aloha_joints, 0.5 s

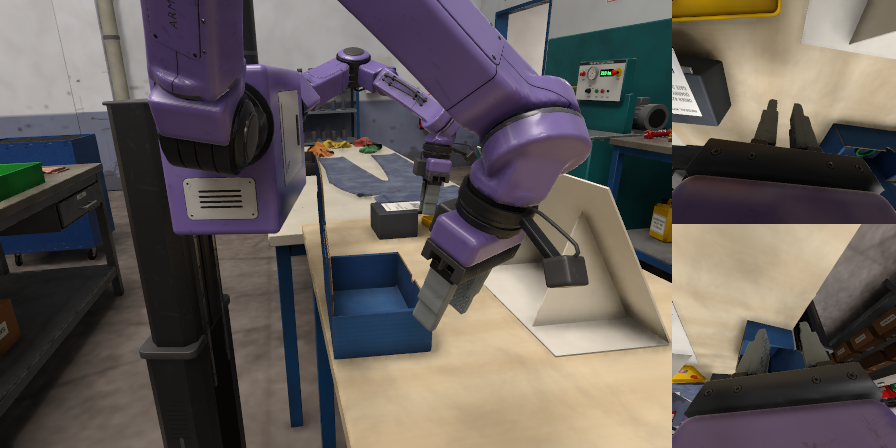R joints 169 36 -15 121 -4 -70 -116, 342 -341 174, -25 28 -93, -74 -67 0, 44. L joints 125 55 44 119 -48 -84 -97, 407 231 121, -14 -3 -99, 13 -99 1, 21. Torso joints 829. Base. Camera 256 -769 413, -7 95 -31, 100 6 -4
[2.183, 0.959, 0.770, 2.082, -0.835, -1.465, -1.693, 0.22, 2.958, 0.626, -0.270, 2.119, -0.066, -1.230, -2.026, 0.46, 0.829, 0.000, 0.000, 0.000]

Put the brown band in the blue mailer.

[1.965, 0.847, 0.865, 1.372, -0.724, -1.563, -2.207, 0.22, 2.957, 0.626, -0.271, 2.121, -0.069, -1.226, -2.027, 0.46, 0.830, 0.000, 0.000, 0.000]
